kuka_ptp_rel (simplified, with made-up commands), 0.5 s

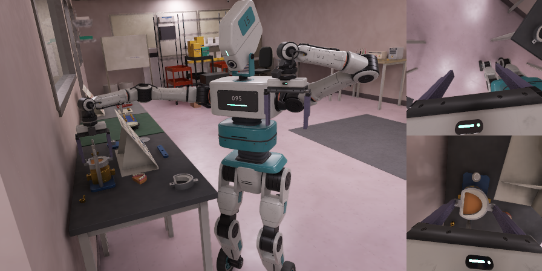R joints 104 55 -110 45 -78 90 115, 529 -561 991, -1 0 -100, -81 59 0, 116. L joints 152 61 -116 118 129 -104 55, 312 277 1173, 0 0 -100, 0 -100 0, 128. Torso joints 382. Base. Camera 1350 579 1498, -80 -51 -32, -52 85 -7

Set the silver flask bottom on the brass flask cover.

R: PTP_REL {A1 -0.19, A2 0.11, A3 0.01, A4 0.26, A5 0.01, A6 -0.24, A7 0.15}
R: GRIP(104.7)
